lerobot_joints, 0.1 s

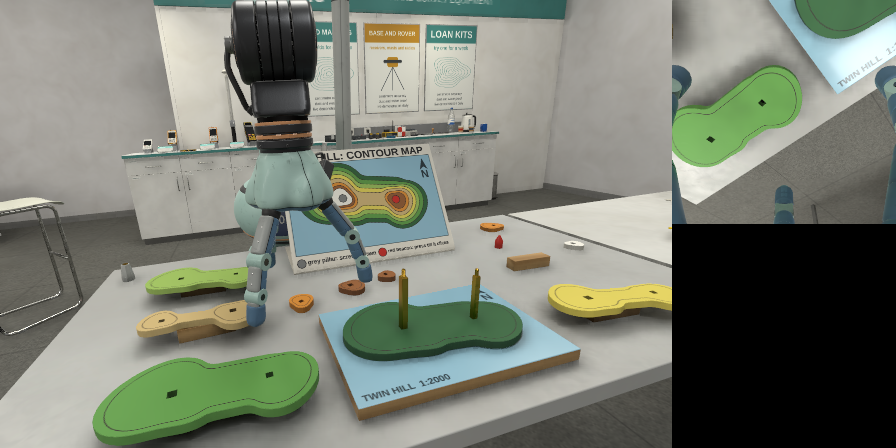R joints 7 58 52 1 66 -27, 670 -83 956, 1 0 -100, 94 34 1, 142, tips 0 -81 147, 69 40 147, -70 40 147. Torso joints 322. Base. Camera 1034 -131 1128, -93 25 -28, 28 96 -5
{"j1.pos": 7.0, "j2.pos": 57.9, "j3.pos": 52.4, "j4.pos": 0.7, "j5.pos": 65.6, "j6.pos": -27.0, "grip.pos": 100, "thumb_x.pos": 0.0, "thumb_y.pos": -81.0, "thumb_z.pos": 146.6, "index_x.pos": 69.4, "index_y.pos": 40.2, "index_z.pos": 147.1, "middle_x.pos": -69.8, "middle_y.pos": 40.4, "middle_z.pos": 146.9, "t1.pos": 322.1, "forward.pos": 0.0, "left.pos": 0.0, "turn_left.pos": 0.0}

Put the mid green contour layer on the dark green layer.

{"j1.pos": 6.9, "j2.pos": 57.6, "j3.pos": 52.8, "j4.pos": 0.6, "j5.pos": 65.3, "j6.pos": -26.8, "grip.pos": 100, "thumb_x.pos": 0.0, "thumb_y.pos": -81.5, "thumb_z.pos": 146.5, "index_x.pos": 69.4, "index_y.pos": 39.9, "index_z.pos": 147.1, "middle_x.pos": -69.8, "middle_y.pos": 40.1, "middle_z.pos": 147.0, "t1.pos": 322.0, "forward.pos": 5.8, "left.pos": -18.0, "turn_left.pos": 0.1}
